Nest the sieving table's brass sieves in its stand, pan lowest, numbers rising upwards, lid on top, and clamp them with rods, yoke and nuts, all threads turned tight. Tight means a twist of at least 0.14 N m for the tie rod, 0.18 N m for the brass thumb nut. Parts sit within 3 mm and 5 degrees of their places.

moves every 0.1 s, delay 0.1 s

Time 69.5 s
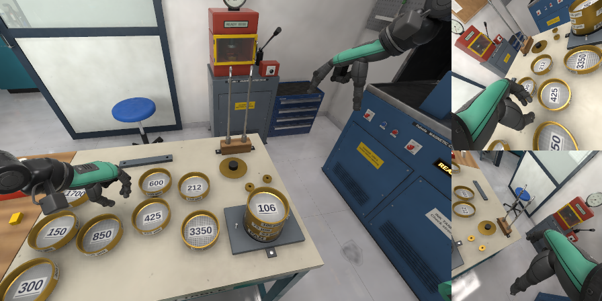C542 R569551361500600500434500576096t515488623i524605624m506606625r490540566l479539560e614551282 L431605319501600501444501417020t515471624i524436625m507436625r490460566l478461559e378552225

L445506498
L446507497500500501500
L453507497
L463508498
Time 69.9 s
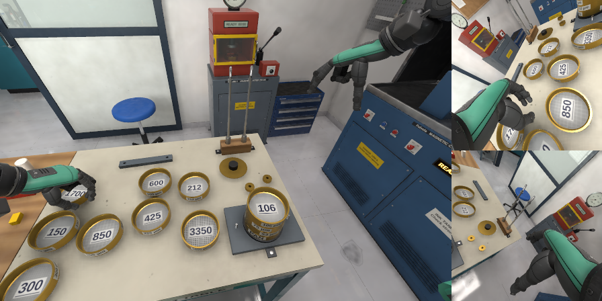C542 R569551361500600500434500576096t515488623i524605624m506606625r490540566l479539560e614551282 L408608318501600501444501417020t515471624i524436625m507436625r490460566l478461559e377545218

L479510499
L492511500
L499507500
hold
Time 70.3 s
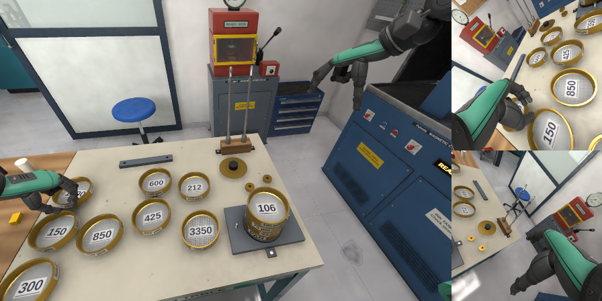C542 R569551361500600500434500576096t515488623i524605624m506606625r490540566l479539560e614551282 L397612317500600501444501417020t515471624i524436625m507436625r490460566l478461559e377545217

hold
hold
hold
L500505499
L500511498
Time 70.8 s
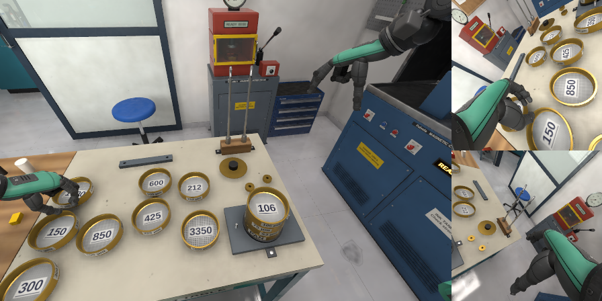C542 R569551361500600500434500576096t515488623i524605624m506606625r490540566l479539560e614551282 L397613317500600501444501417020t515471624i524436625m507436625r490460566l478461559e377545217

L501517498
L501521498t500498500i500503500m500503500
L500519499t501499500i500501500m500501500
L500514500t501493499i499503499m499503499r500500499l501500499
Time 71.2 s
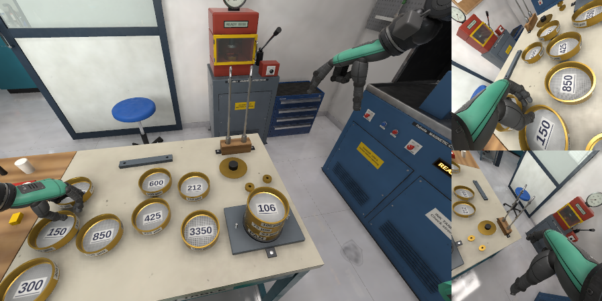C542 R569551361500600500434500576096t515488623i524605624m506606625r490540566l479539560e614551282 L398620316500600500444500417017t515470624i524438625m507437625r490460566l478461559e377547218

Lt500497500i500502500m500502500r499500500l501500500e500499502
Lt500496499i500503499m500503499r500500499
L499499500t500501501i501500501m500500501r500500501l500500501
Lt500499500i500501500m500501500r501500500
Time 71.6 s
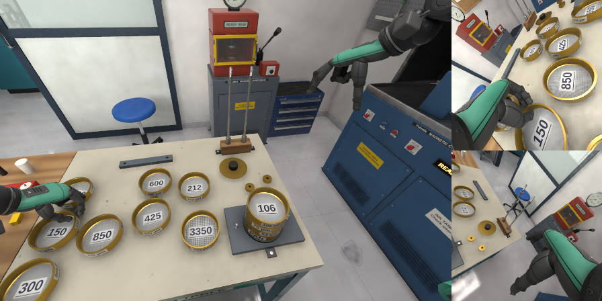C542 R569551362500600500434500576096t515488623i524605624m506606625r490540566l479539560e614551282 L398623316500600501444501417010t515465623i523440625m506440625r490460566l479461559e377548219

Lt501493498i499503499m500503499r500500498l500500498
Lt500497500i500504500m500504500r499500500l501500500
Lm500504501r500500501l500500501
Lt499500502i500503501m500503501r500500501l500500501
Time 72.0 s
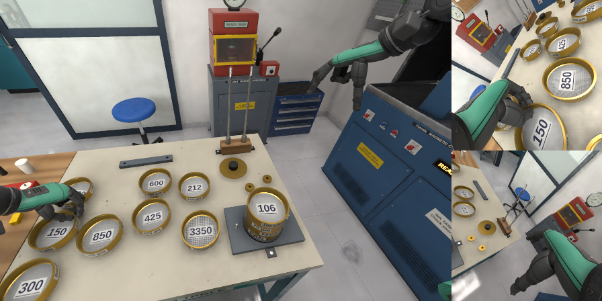C542 R569551362500600500434500576096t515488623i524605624m506606625r490540566l479539560e614551282 L398623316500600501444501417004t515463624i524443625m506443625r490460566l479461559e377548219

Lt500498501i500505500m500505500
Lt500496500i500506500m500505500
Lt500495500i500504500m500502500
Lt501492497i499503498m500502498r500500499l500500499
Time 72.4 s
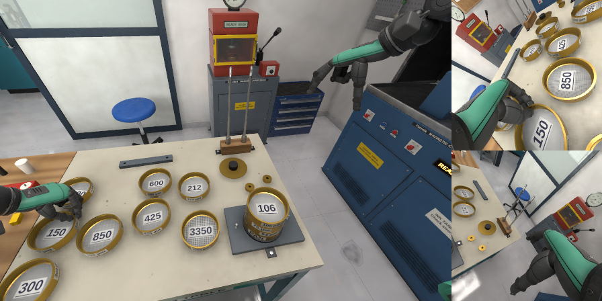C542 R569551362500600500434500576096t515488623i524605624m506606625r490540566l479539560e614551282 L398623316500600501444501417000t515462625i524447626m506447626r490460566l479461560e377548219

Lt501486494i498506496m499505496r500500497l500500497
Lt502482492i498508495m499508495l501500497
Lt502484493i498508496r500500497
Lt502484494i498508497r500500497l501499498
Ll501499498
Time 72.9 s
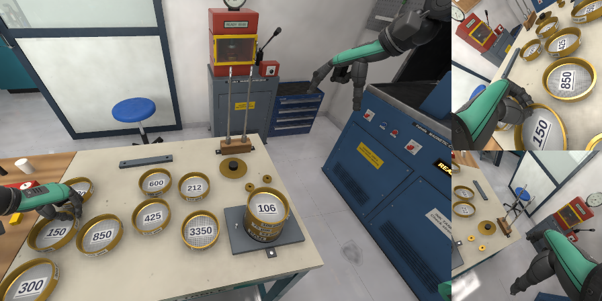C542 R569551361500600500434500576096t515488623i524605624m506606625r490540566l479539560e614551282 L398623316500600501444501417000t515460624i524447625m506447625r490460563l479461557e377548219

Lr500500497l500500498
Ll500500498
L500495499r500499497l500500498
L500488499
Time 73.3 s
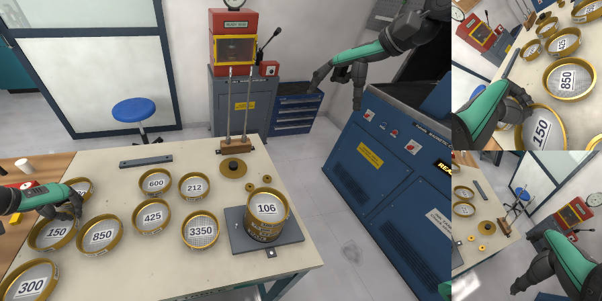C542 R569551362500600500434500576096t515488623i524605624m506606625r490540566l479539560e614551282 L398623316500600501444501417000t515460624i524447625m506447625r490460559l479460554e377548219

L500477500r500499498l500499498
L503468500
L513462500
L527463501m499506497r499499499l500499499
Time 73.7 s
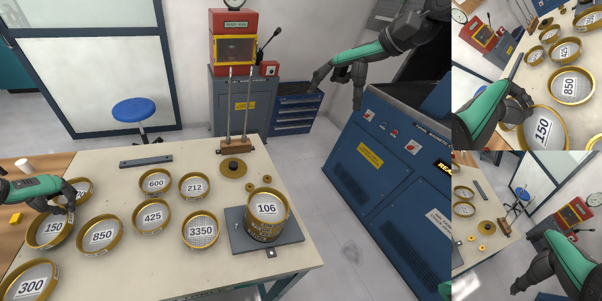C542 R569551362500600500434500576096t515488623i524605624m506606625r490540566l479539560e614551282 L399613316500600501444501417000t515461624i524447625m506448624r490459557l478459551e377544217

L540472502
L549483502
L554489503r500498499
L554491503
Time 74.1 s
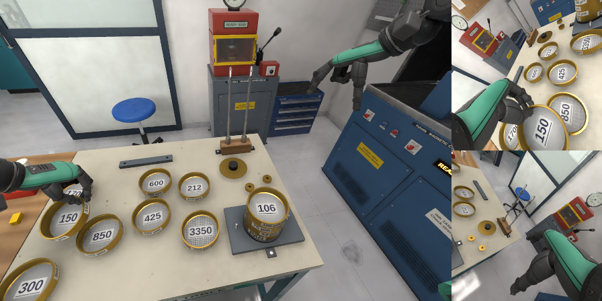C542 R569551362500600500434500576096t515488623i524605624m506606625r490540566l479539560e614551282 L416602317500600501444501417000t515461624i524447625m505448624r490458556l478458551e376544218

L554491503
L554491502499501499500
L554491502
L554492503
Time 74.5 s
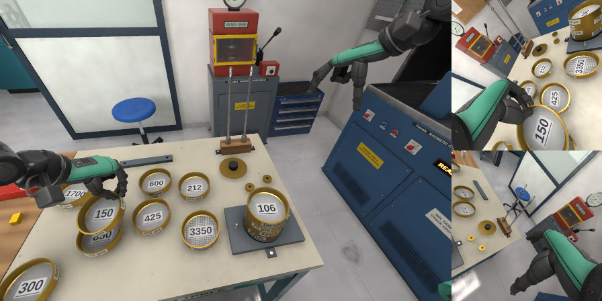C542 R569551362500600500434500576096t515488623i524605624m506606625r490540566l479539560e614551282 L439599319500600500443501418000t515461624i524447625m505448624r490457556l478458551e379552227

L554491503e516520536
L554491503
L554491502
L554491502
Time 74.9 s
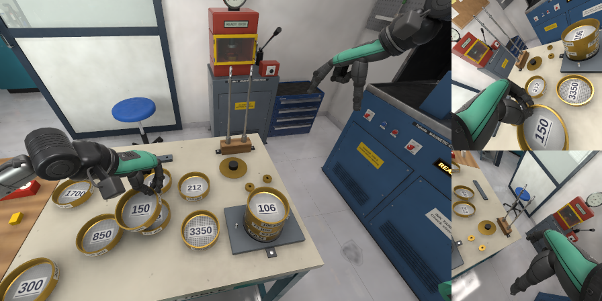C542 R569551361500600500434500576096t515488623i524605624m506606625r490540566l479539560e614551282 L462595320501600501443501418000t515461624i524447625m505448624r490457556l478458551e385561241

L554490503
L553491503
L553491503
L554491502
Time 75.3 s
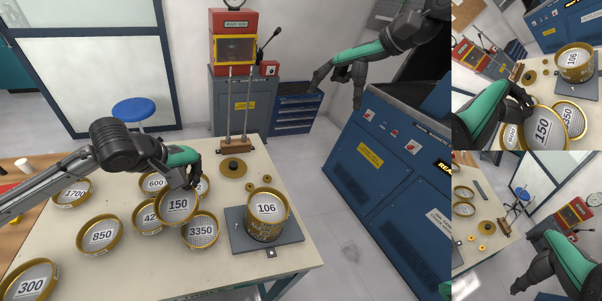C542 R569551361500600500434500576096t515488623i524605624m506606625r490540566l479539560e614551282 L485591322500600501443501418000t515461624i524447625m505448624r490457556l478458551e398568258

L554490502500500500500
L554491502e543497532
L553491503
L553491503500500500500
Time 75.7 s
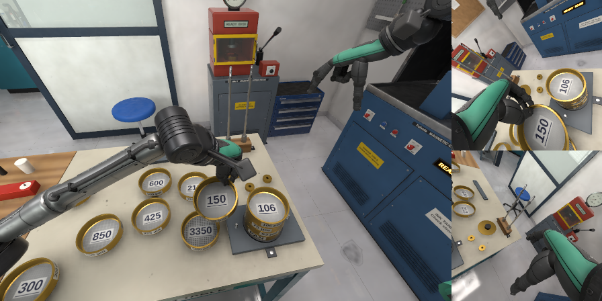C542 R569551361500600500434500576096t515488623i524605624m506606625r490540566l479539560e614551282 L508588323500600501444501417000t515461624i524447625m505448624r490457556l478458551e416569273

L553490502
L551491502
L545492502
L536495501t502483493i497509497m500505498
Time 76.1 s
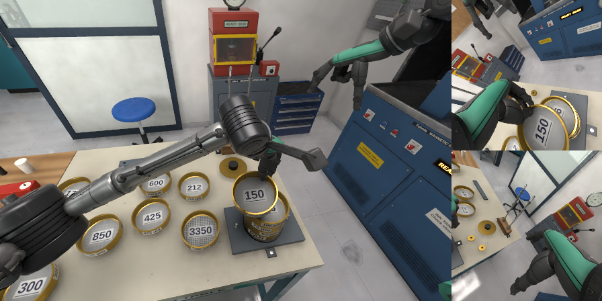C542 R569551361500600500434500576096t515488623i524605624m506606625r490540566l479539560e614551282 L530584325500600500444500417000t515461624i524447625m505448624r490457556l478458551e436566282

L521501501
L508506500
L501505500
hold
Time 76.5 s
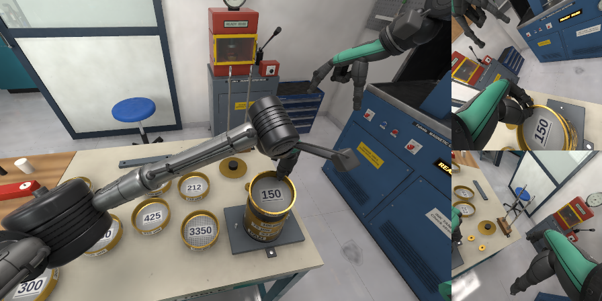C542 R569551361500600500434500576096t515488623i524605624m506606625r490540566l479539560e614551282 L538585325500600501444501417000t515461624i523447625m506448625r490457556l478458551e445564284

hold
hold
hold
hold
L499503500
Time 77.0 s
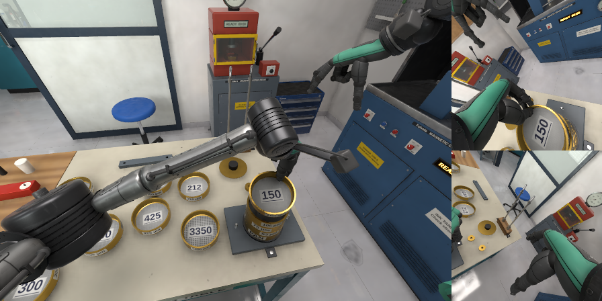C542 R569551361500600500434500576096t515488623i524605624m506606625r490540566l479539560e614551282 L538585325500600501444501417000t515461624i523447625m506448625r490457556l478458551e445565284

L499506499
L499508499
L500508499
L500509500
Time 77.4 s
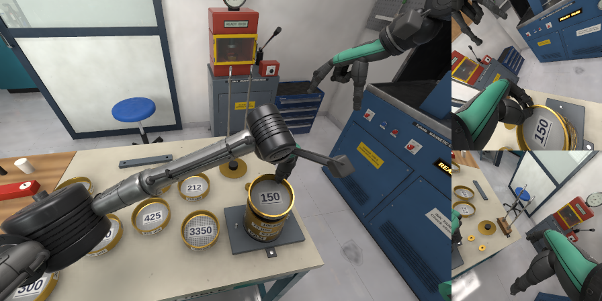C542 R569551361500600500434500576096t515488623i524605624m506606625r490540566l479539560e614551282 L537588325500600501444501417000t515461624i523447625m506448625r490457556l478458551e445566284

L500509500
L499510500
L499510499e497501499
L499511499
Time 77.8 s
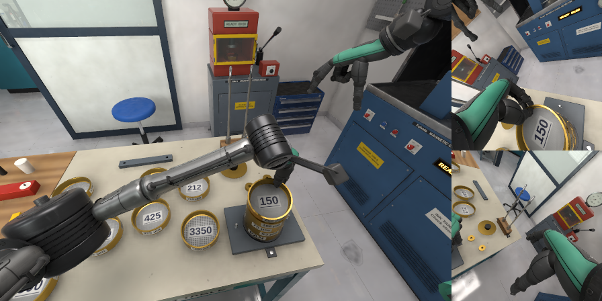C542 R569551361500600500434500576096t515488623i524605624m506606625r490540566l479539560e614551282 L537592325500600501444501417000t515460624i523447626m506447625r490457556l478458551e444568283

L500510499
L501509501
L501507502
L501507502
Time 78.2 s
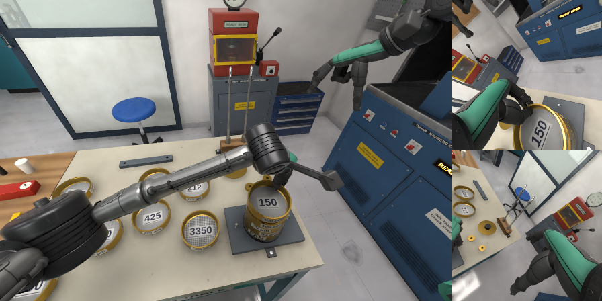C542 R569551362500600500434500576096t515488623i524605624m506606625r490540566l479539560e614551283 L538596326501600501444501417000t514459624i523447626m506447625r490457556l478458551e444568283

hold
hold
hold
L500501500
L500495500
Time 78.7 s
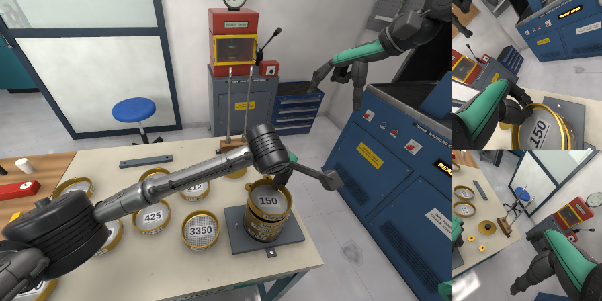C542 R569551362500600500434500576096t515488623i524605624m506606625r490540566l479539560e614551283 L538596326501600501443501418000t514459623i523447626m506447625r490457556l478458551e444568282

L500486500
L500477500
L500478499
L500485499
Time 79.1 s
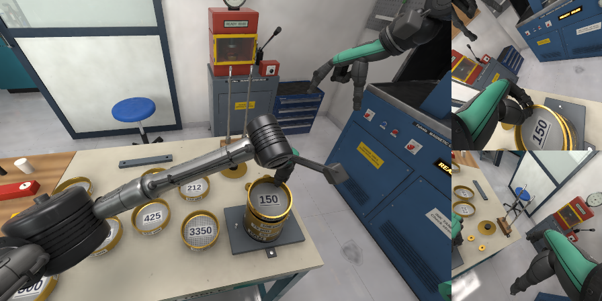C542 R569551361500600500434500576096t515488623i524605624m506606625r490540566l479539560e614551282 L538591326500600501444501417000t514460624i523447626m506447625r490457556l478458551e444566283

L500492499
hold
L500499500
hold
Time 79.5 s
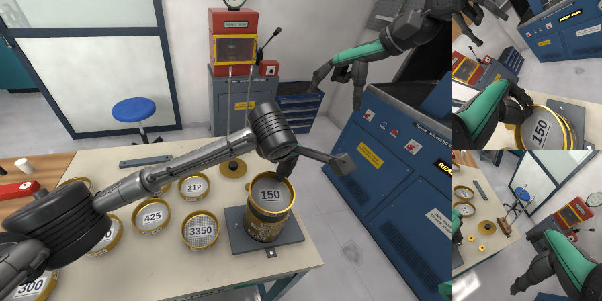C542 R569551361500600500434500576096t515488623i524605624m506606625r490540566l479539560e614551282 L538587325500600501444501417000t514460624i523447626m506447625r490457556l478458551e445565284

hold
hold
L500504500
L501508500
L501510500
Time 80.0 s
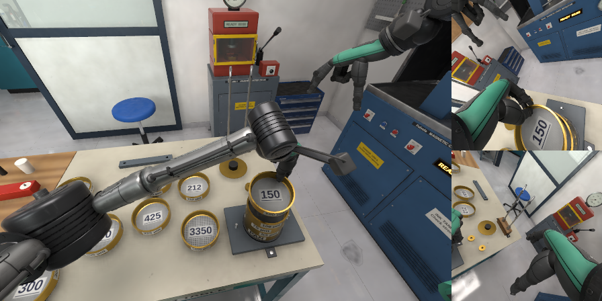C542 R569551361500600500434500576096t515488623i524605624m506606625r490540566l479539560e614551282 L538588326500600501444501417000t514460624i523447626m506447625r490457556l478458551e445566284

L501510500
L501510500
L500510499
L498509498
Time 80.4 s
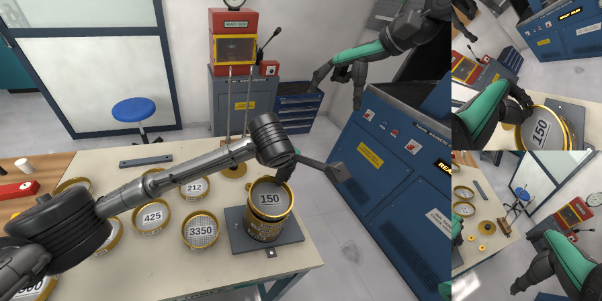C542 R569551361500600500434500576096t515488623i524605624m506606625r490540566l479539560e614551282 L538592326500600501444501417000t514460624i523447626m506447625r490457556l478458551e445568283

L497507496t502484494i498510495m500507497
L498505497
L500505499
L501507501
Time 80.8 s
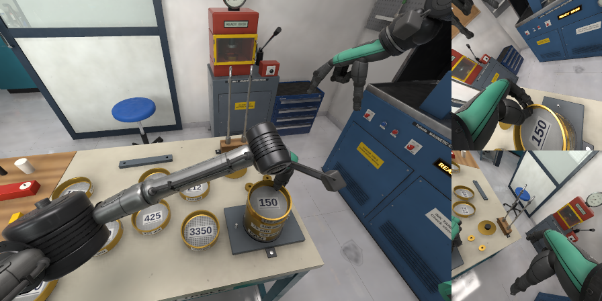C542 R569551361500600500434500576096t515488623i524605624m506606625r490540566l479539560e614551282 L538595325501600501444501417000t514460624i523447625m506447625r490457556l478458551e444569282

L502507502
hold
Li499508497
hold
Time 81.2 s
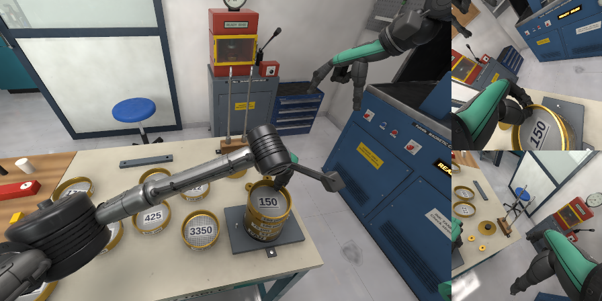C542 R569551362500600500434500576096t515488623i524605624m506606625r490540566l479539560e614551283 L538596326501600501443501418000t514460624i523448625m506447625r490457556l478458551e445569282

hold
L500502501
L500496501
L500486501
L500477500e502488506
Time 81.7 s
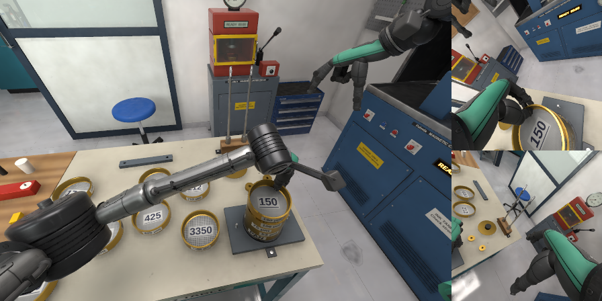C542 R569551361500600500434500576096t515488623i524605624m506606625r490540566l479539560e614551282 L538595325500600501444501417000t514460624i524448625m506447625r490457556l478458551e445569282

L500478499
L500485499
L500492499
hold
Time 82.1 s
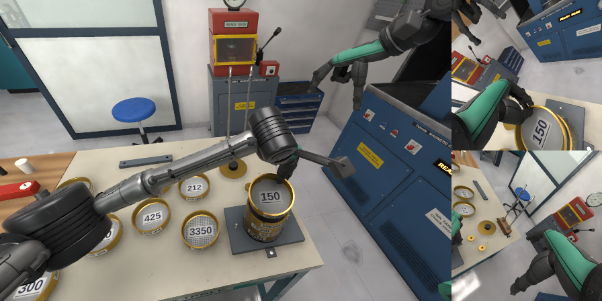C542 R569551361500600500434500576096t515488623i524605624m506606625r490540566l479539560e614551282 L538588325500600501444501417000t514460624i524448625m506447625r490457556l478458551e445565284

L500499500
hold
hold
L500503499
L499506499
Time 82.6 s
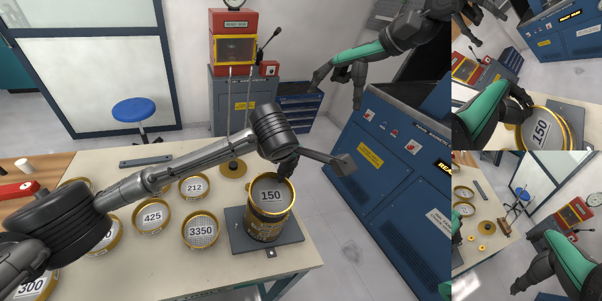C542 R569551361500600500434500576096t515488623i524605624m506606625r490540566l479539560e614551282 L538587325500600501444501417000t514460624i524448625m506447625r490457556l478458551e445565284

L499508498
L499507498t504483494m500507496
L500508499
L500510500
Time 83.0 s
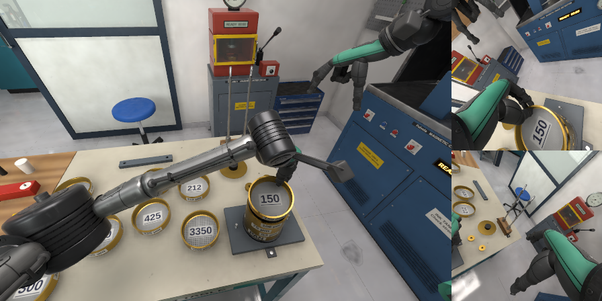C542 R569551361500600500434500576096t515488623i524605624m506606625r490540566l479539560e614551282 L538590325501600501444501417000t514461624i524448625m506447625r490457556l478458551e445566283

L499511499
L498510498
L498508498
L499508498
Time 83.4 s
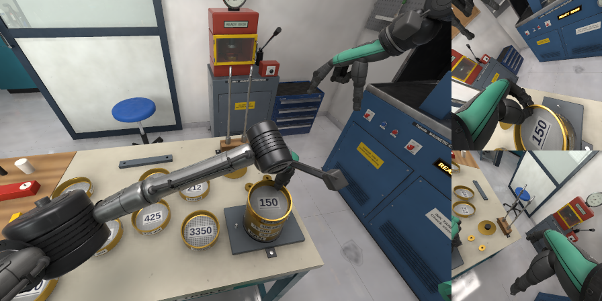C542 R569551361500600500434500576096t515488623i524605624m506606625r490540566l479539560e614551282 L538594324500600501444501417000t515460624i524447625m507446625r490457556l478458551e444568282

L500508499
L501509500
L502504502
hold
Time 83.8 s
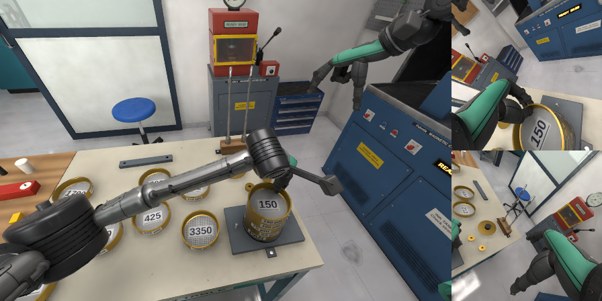C542 R569551361500600500434500576096t515488623i524605624m506606625r490540566l479539560e614551282 L538598325500600501444501417000t515459624i524447625m507446625r490457556l478458551e444570282

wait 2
L500501500t501493497i499505498m499504498
L500500500t500501500i500501500m500501500
Li500499500m500499500
Lt500501500i500498500m500498500
L500496499t500502500i500497500m500497500
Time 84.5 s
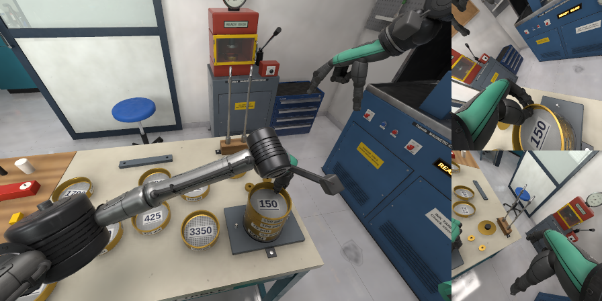C542 R569551361500600500434500576096t515488623i524605624m506606625r490540566l479539560e614551282 L538597325500600501444501417000t515461624i524446625m507445626r490457556l478458551e444570282

L499490500t500503500i500497500m500497500
L496481502t500508500i500492500m500492500r500502504l500501503
L491477505t500508500i500492500
L478483513m499495500r500502507l501502506
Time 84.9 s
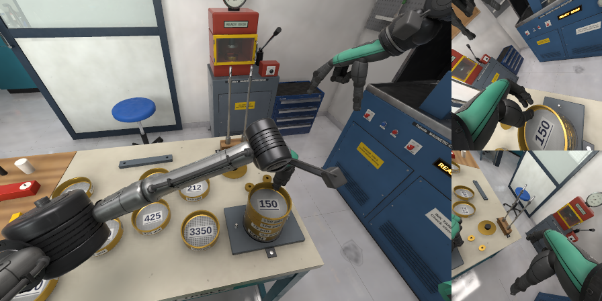C542 R569551361500600500434500576096t515488623i524605624m506606625r490540566l479539560e614551282 L536591326500600501444501417015t515468624i524438625m507437625r490458559l478459553e443567283

L465493520r500500504l501501503e474495499
L457503524r500500504e467498495
L454508526l500500502
L455515526r500500502
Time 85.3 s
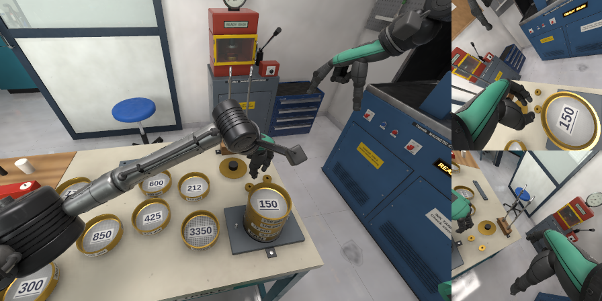C542 R569551362500600500434500576096t515488623i524605624m506606625r490540566l479539560e614551282 L522590334500600501444501417020t515470624i524436625m506436626r490459563l479460556e435566282

L456518526r500500502
L457521525r500501501l500500502
L456521525r500501501
L457521524
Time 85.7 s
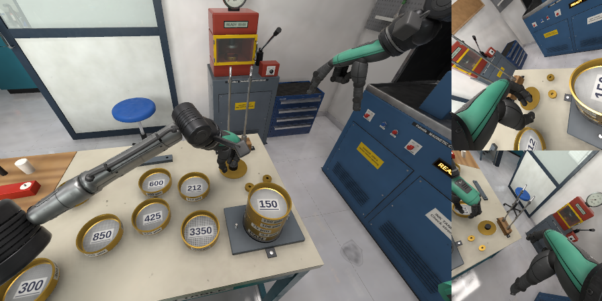C542 R569551362500600500434500576096t515488623i524605624m506606625r490540566l479539560e614551282 L503598345500600500443500418020t515471624i524436625m506436626r490459565l478461559e423568277

L459520524
L465519520l501500500
L473517515
L485514509
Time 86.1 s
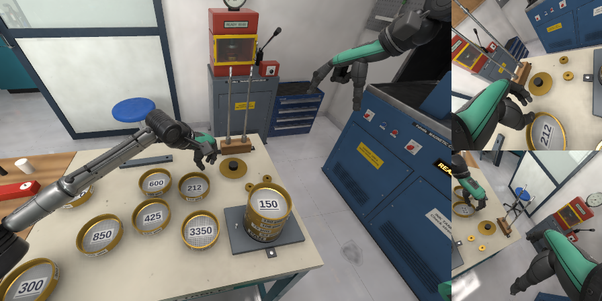C542 R569551361500600500434500576096t515488623i524605624m506606625r490540566l479539560e614551282 L486608354500600500443500418020t515471624i524436625m506436626r490460566l479461559e416569272

L495511503
L500507500
hold
hold
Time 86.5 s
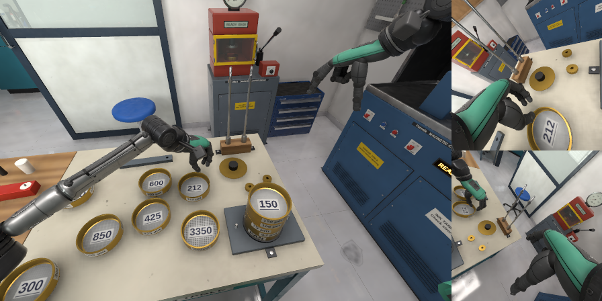C542 R569551362500600500434500576096t515488623i524605624m506606625r490540566l479539560e614551282 L485611355500600500443500418020t515471624i524436625m506436626r490460566l479461559e416570272

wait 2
L500502500
L501506500e499500500
L501513500e500502499
L501518500e501505497
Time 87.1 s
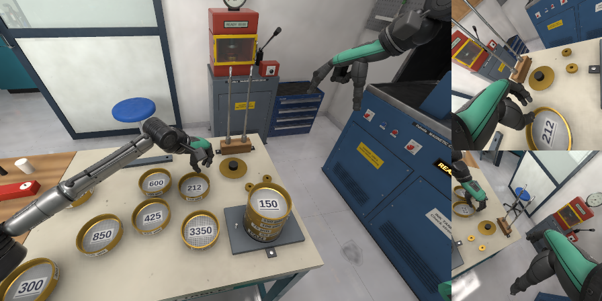C542 R569551361500600500434500576096t515488623i524605624m506606625r490540566l479539560e614551282 L485613355500600500443500418020t515471624i524436625m506436626r490460566l479461559e416570272

L501520500
L500518500t500498500i500503500m500503500
L500514500i499501500m500502500
L500509499t501493498i499504499m500504498r500500499l500500499
